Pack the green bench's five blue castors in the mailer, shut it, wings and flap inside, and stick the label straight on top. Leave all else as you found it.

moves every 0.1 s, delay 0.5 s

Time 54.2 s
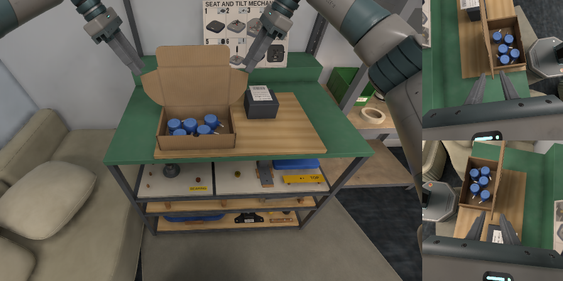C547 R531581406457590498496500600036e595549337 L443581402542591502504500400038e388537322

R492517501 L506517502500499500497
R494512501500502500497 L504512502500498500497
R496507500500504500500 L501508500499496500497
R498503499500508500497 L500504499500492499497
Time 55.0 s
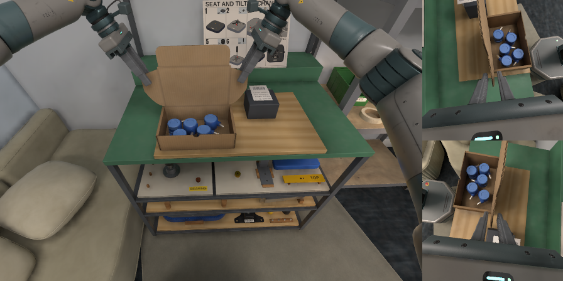C547 R527592406458591498496500600024e594555338 L448592402542591502505500400026e388542323

R497502494500525501500 L501502494500475499497
R497502494500525500497 L502502494500475499497
R496502494499525500500 L502502494500475499497e490482489
R495502494499525500497 L503502494500475500497
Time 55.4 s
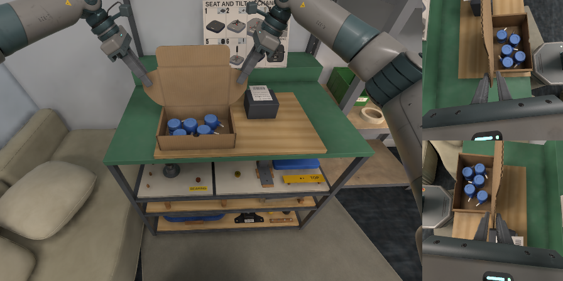C547 R526592405458591503508500600018e598556337 L449592401542591507517500401020e384542320

R494502494500525501500 L504501495500474500497
R494501495500526501497 L505501495500474499500
R493501495500526500500 L505501496500474499497
R494501496500526500497 L505501496500475499500
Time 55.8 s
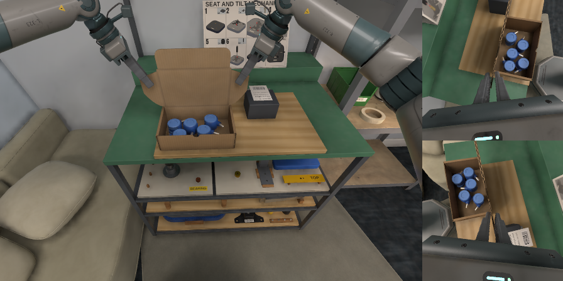C547 R526592403461591515534499594013e604557334 L449592399538591518543500410014e377540316

R493501496500526500500 L504501497500475500497
R494502497500526501500 L504502497500474500500
R495502497499526501500 L504502498499474499500
R494502498499526501500 L504502498499474499500
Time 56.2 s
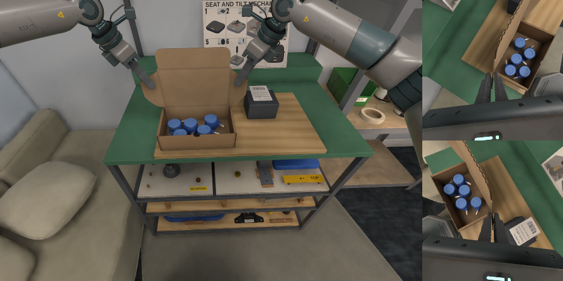C547 R525592401466591525559500581006e607557333 L450592397531591528566501425009e375535313

R493502498499526501500 L504502498499474499500e521479507
R493502498500526501500 L505502499499474499507
R493502498500526500500 L505502499500474499500
R492502498501526501500 L506502498501474499500
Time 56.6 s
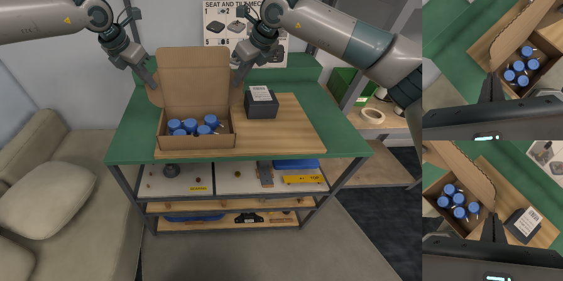C547 R523592399475591534579499561002e606555333 L453592396522591536584501446002e376530312

R492503497502525501500 L506503497502474500500
R491503497503525501500 L506503497503474500500
R492503496504524501500 L506503496504475499500
R493505493504517501500 L505505493504482499500
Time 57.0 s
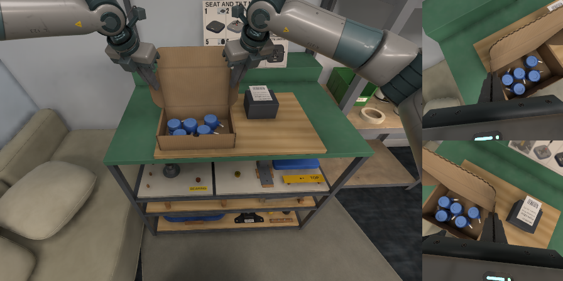C547 R521592398485591540593500536002e601553335 L455592395511590541596500472002e380525314

R495507489505510502500 L503507489505490499500
R497511484506504502500 L502511484506497499500
R498514480506500502500 L501514480506500498500e496497496
R499518478506499502500 L501518478506501498500e494499496
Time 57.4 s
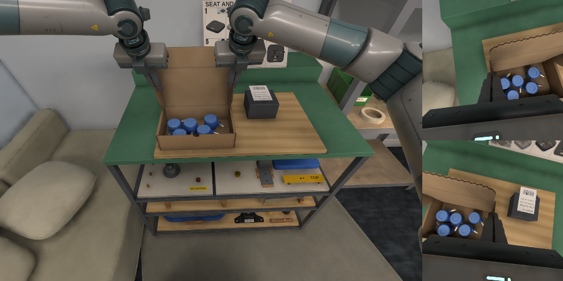C547 R519592397497590544600500508002e595552338 L457592394499589545600500501002e387521316

R499522477506498503500 L501522478506501498507
R499525478506498503507e523514492 L501526479506501498500
R498528479505498503500 L501528480506501498500
R498528483505498503500 L501528483507502498500
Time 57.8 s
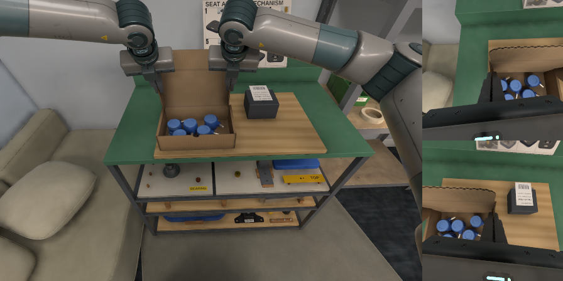C547 R518593394502586551600502492002e593553338 L458593391493586551599498517002e389520317

R498528486506498503500 L501528486506502498500
R498526489505498503500 L500526489505502498500
R499523493504498502500 L500523492503501499500e503509506
R498519496 L500518496502501499500e504504505
